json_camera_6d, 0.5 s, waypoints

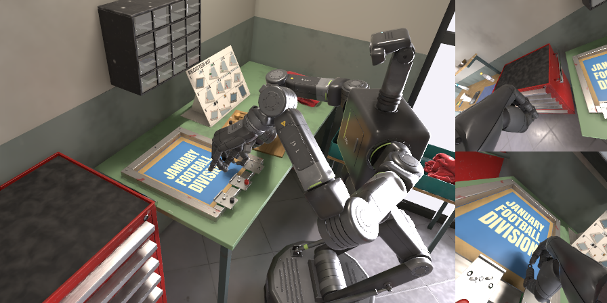R 32 52 1434, -5 79 62, -86 -34 37, 0, tips 18 34 106, 19 56 108, 7 43 68, -10 40 60, -20 39 55. L -1 27 900, -5 79 61, 100 5 2, 0, tips 13 -48 121, 21 -45 123, 5 -51 125, -12 -51 122, -28 -88 110. Base. Camera 975, 5 -79 -61
{"right": {"position": [0.032, 0.052, 1.434], "rotation": [-0.500, 0.513, -0.698, -0.865, -0.343, 0.367], "gripper": 0.000, "thumb": [0.018, 0.034, 0.106], "index": [0.019, 0.056, 0.108], "middle": [0.007, 0.043, 0.068], "ring": [-0.010, 0.040, 0.060], "little": [-0.020, 0.039, 0.055]}, "left": {"position": [-0.001, 0.027, 0.900], "rotation": [0.016, -0.615, 0.788, 0.999, 0.048, 0.017], "gripper": 0.000, "thumb": [0.013, -0.048, 0.121], "index": [0.021, -0.045, 0.123], "middle": [0.005, -0.051, 0.125], "ring": [-0.012, -0.051, 0.122], "little": [-0.028, -0.088, 0.110]}, "base": [0.000, 0.000, 0.000]}

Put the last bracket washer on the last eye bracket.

{"right": {"position": [0.058, 0.041, 1.439], "rotation": [-0.502, 0.516, -0.694, -0.864, -0.341, 0.371], "gripper": 0.000, "thumb": [0.018, 0.037, 0.105], "index": [0.019, 0.054, 0.107], "middle": [0.007, 0.044, 0.065], "ring": [-0.011, 0.042, 0.059], "little": [-0.021, 0.041, 0.053]}, "left": {"position": [-0.001, 0.027, 0.900], "rotation": [0.017, -0.615, 0.788, 0.999, 0.049, 0.017], "gripper": 0.001, "thumb": [0.021, -0.082, 0.098], "index": [0.019, -0.027, 0.113], "middle": [0.005, -0.038, 0.118], "ring": [-0.012, -0.051, 0.122], "little": [-0.027, -0.087, 0.110]}, "base": [0.000, 0.000, 0.000]}
